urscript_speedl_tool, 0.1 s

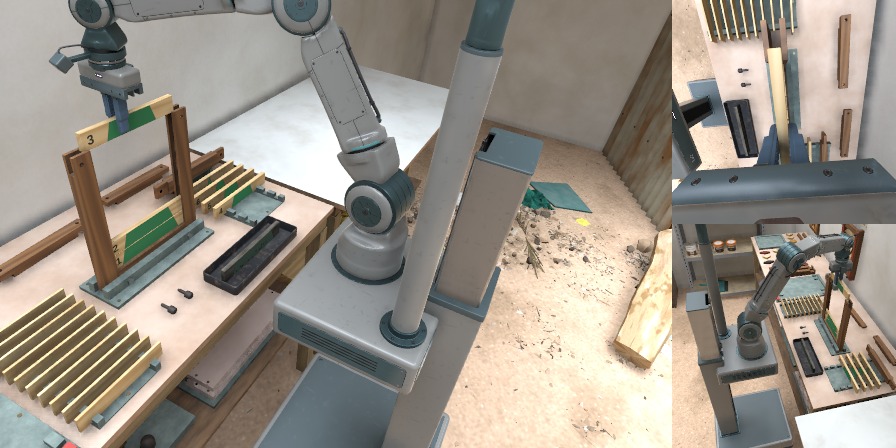R -388 454 874, 0 100 0, -89 0 46, 11. Base. Camera 827, 6 60 80, 99 -10 0

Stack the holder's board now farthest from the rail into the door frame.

speedl(in_tool([-0.013, 0.001, 0.113, -0.05, -0.34, 0.00]), a=5)
rq_move(255)
set_base([0.000, 0.000, 0.00])
